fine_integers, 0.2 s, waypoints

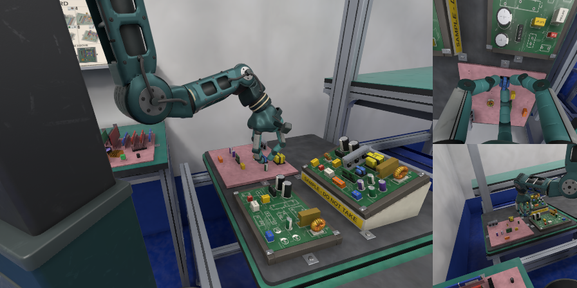R 354 -191 40, 1 0 -100, -28 96 0, 20, tips 0 -18 152, 16 9 152, -15 9 152. Base. Camera -208 -304 334, 83 40 -40, 41 -91 -6
35405,-19114,3984,-4476,31029,-27,1983,0,-1833,15177,1626,938,15183,-1519,877,15201,0,0,0

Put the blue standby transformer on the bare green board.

29143,-22336,3878,-4476,31070,-132,510,0,-1049,14817,626,339,14685,-648,351,14741,1,0,0
